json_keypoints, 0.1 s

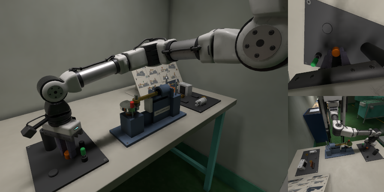R 606 369 18, 0 0 -100, 83 56 0, 25. Base. Camera 123 402 382, 75 -54 -38, -59 -81 -2
{"arm": {"points": [605.9, 369.2, 137.7, 587.8, 356.7, 17.6, 625.0, 382.0, 17.8]}, "base": [0.0, 0.0, 0.000]}

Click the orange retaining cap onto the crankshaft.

{"arm": {"points": [606.4, 368.4, 148.7, 593.2, 359.1, 28.7, 620.6, 377.9, 28.8]}}
